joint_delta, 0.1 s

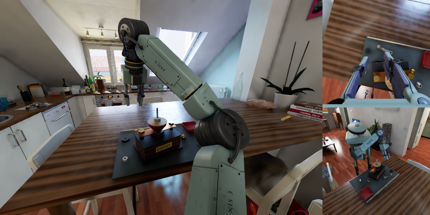R joints 19 122 -50 75 -76 113 31, 663 239 228, 29 24 -93, 64 -77 1, 40. Torso joints 600. Base. Head 13 19. Camera 247 21 353, 92 21 -32, 22 -97 0

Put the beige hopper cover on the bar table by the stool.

R569484555505537523386500 B500500500
